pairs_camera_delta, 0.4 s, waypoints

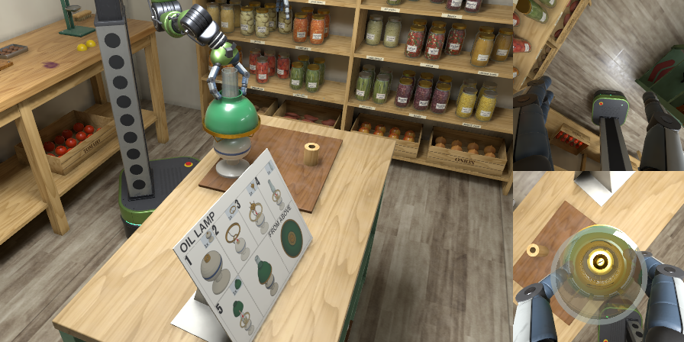R -80 -245 1379, 15 97 16, -93 20 -31, 66, tips 0 -41 145, 12 42 147, -12 42 146. L 139 -814 2269, 4 81 58, 23 56 -80, 126, tips 0 75 145, 12 -74 147, -12 -74 147. Base. Camera 886, 0 -82 -57

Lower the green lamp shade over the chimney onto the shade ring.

R: position x=+0 y=+1 z=+0 rotation rx=-0.1 ry=+0.0 rz=+0.0 grip=+12 thumb thumb_x=+0 thumb_y=-8 thumb_z=+0 index index_x=+0 index_y=+8 index_z=+0 middle middle_x=+0 middle_y=+7 middle_z=+0 | L: position x=+0 y=+0 z=+0 rotation rx=-0.1 ry=+0.0 rz=+0.0 | base forward=+0 left=+0 turn_left=+0.0
